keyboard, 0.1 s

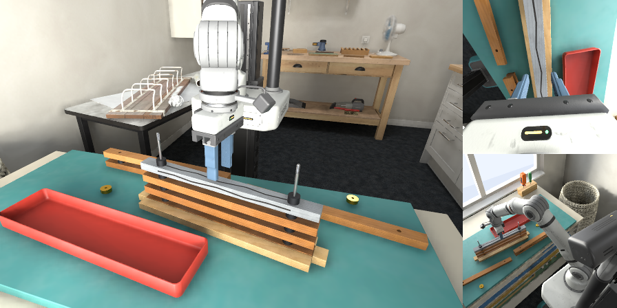R -21 261 454, -1 100 0, -45 0 -89, 46. Base. Camera 429, 0 45 89, 100 -1 0

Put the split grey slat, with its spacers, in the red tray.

> f10
